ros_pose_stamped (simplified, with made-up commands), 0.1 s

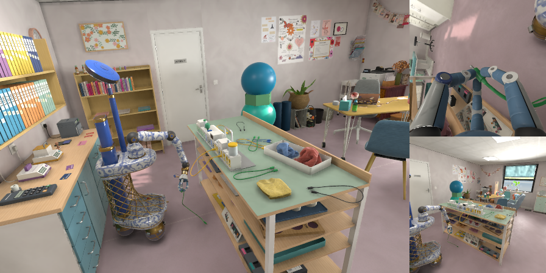R 405 -204 498, -34 -75 -57, 22 53 -82, 12, tips 0 -12 144, 14 6 146, -13 6 146. Base. Camera 255 -1925 1660, 21 91 -36, 96 -26 -8
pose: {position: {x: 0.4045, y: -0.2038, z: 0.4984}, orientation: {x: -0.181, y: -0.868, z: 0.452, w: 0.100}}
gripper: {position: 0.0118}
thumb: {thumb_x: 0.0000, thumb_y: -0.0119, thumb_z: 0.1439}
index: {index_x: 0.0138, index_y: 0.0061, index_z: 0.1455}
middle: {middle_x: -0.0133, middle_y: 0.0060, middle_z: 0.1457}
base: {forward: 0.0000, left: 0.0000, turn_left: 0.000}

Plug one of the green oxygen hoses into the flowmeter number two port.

pose: {position: {x: 0.4061, y: -0.2015, z: 0.5176}, orientation: {x: -0.177, y: -0.869, z: 0.451, w: 0.097}}
gripper: {position: 0.0000}
thumb: {thumb_x: 0.0000, thumb_y: -0.0118, thumb_z: 0.1439}
index: {index_x: 0.0057, index_y: 0.0042, index_z: 0.1416}
middle: {middle_x: -0.0050, middle_y: 0.0049, middle_z: 0.1422}
